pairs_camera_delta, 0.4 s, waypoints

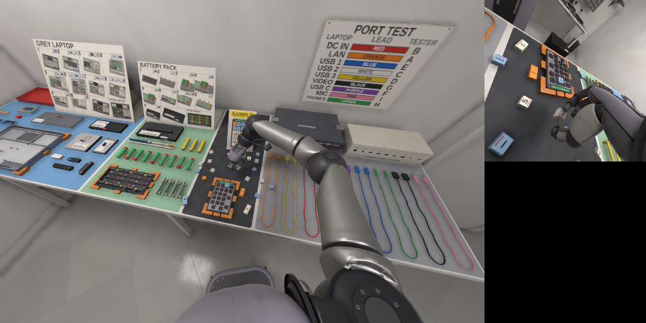R -22 24 693, 1 61 79, -80 48 -37, 6, tips 15 24 91, 16 50 92, 5 37 57, -8 34 51. Base. Head -8 52. Camera 601, 0 -61 -79

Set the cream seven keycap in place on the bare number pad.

position x=-24 y=+21 z=-26 rotation rx=+0.2 ry=+24.7 rz=+32.6 grip=-6 thumb thumb_x=+0 thumb_y=+4 thumb_z=-1 index index_x=+0 index_y=-4 index_z=-2 middle middle_x=+0 middle_y=+0 middle_z=-1 ring ring_x=+0 ring_y=+1 ring_z=-1 | base forward=+0 left=+0 turn_left=+0.0
